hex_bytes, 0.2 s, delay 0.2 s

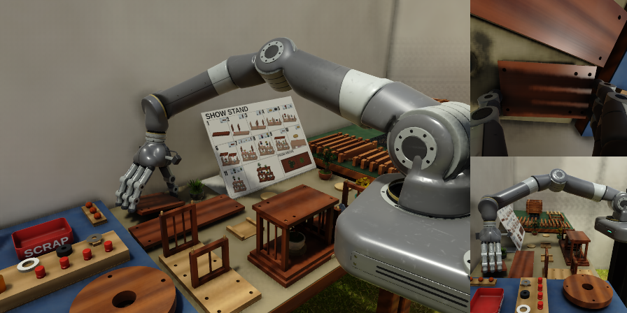R -272 483 943, -15 97 -20, -58 -25 -78, 152, tips 0 -99 172, 30 90 178, 0 90 178, -30 89 176. Base. Camera 524, -1 35 94, 100 3 0

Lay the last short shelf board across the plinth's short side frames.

86882080981189E5DE0128007F07FF80080080080080080080080D800800800800
